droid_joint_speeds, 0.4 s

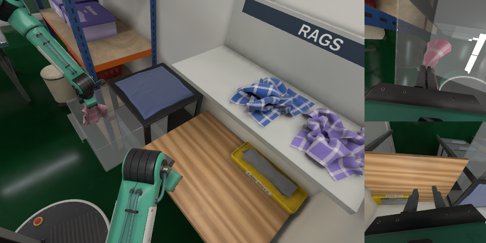R joints 39 34 -50 113 42 -87 26, 578 -123 1027, 37 21 -90, -50 87 0, 34. L joints 64 67 -115 106 50 -66 -107, 383 480 826, -6 34 -94, 24 -91 -34, 3. Torso joints 801. Base. Camera 464 -350 1575, 34 56 -76, 90 -42 9

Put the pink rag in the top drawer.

[0.00, 0.00, 0.00, 0.00, 0.00, 0.00, 0.00, 0.69, -0.11, -0.24, 0.00, -0.15, -0.05, -0.03, 0.16, 1.00, 0.000, 0.000, 0.000, 0.000]
